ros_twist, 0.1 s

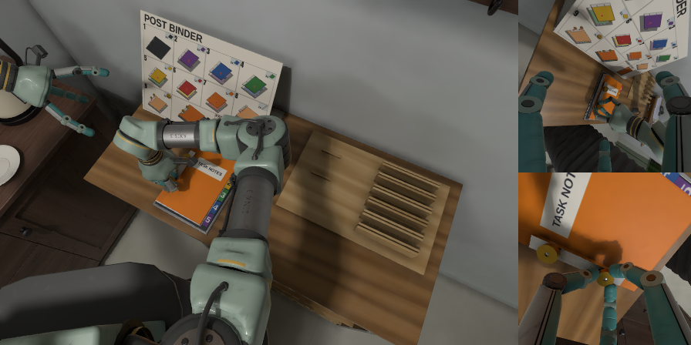R 467 -70 50, -1 -1 -100, -77 64 0, 19, tips 0 -17 146, 18 5 145, -9 15 145. L 619 66 234, 2 -71 -71, 42 -64 65, 142, tips 0 82 147, 71 -41 147, -71 -41 147. Base. Camera 99 -289 866, 40 -3 -92, -14 -99 -3

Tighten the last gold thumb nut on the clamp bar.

right_twist: {linear: {x: -0.004, y: 0.000, z: 0.003}, angular: {x: 0.00, y: 0.00, z: 0.00}}
right_gripper: {position: 0.023}
right_thumb: {thumb_x: 0.000, thumb_y: -0.017, thumb_z: 0.003}
right_index: {index_x: 0.015, index_y: 0.005, index_z: 0.002}
right_middle: {middle_x: -0.014, middle_y: 0.010, middle_z: 0.002}
left_twist: {linear: {x: 0.000, y: 0.000, z: 0.000}, angular: {x: 0.00, y: 0.00, z: 0.00}}
left_gripper: {position: 0.142}
left_thumb: {thumb_x: 0.000, thumb_y: 0.000, thumb_z: 0.000}
left_index: {index_x: 0.000, index_y: 0.000, index_z: 0.000}
left_middle: {middle_x: 0.000, middle_y: 0.000, middle_z: 0.000}
cmd_vel: {linear: {x: 0.000, y: 0.000}, angular: {z: 0.00}}
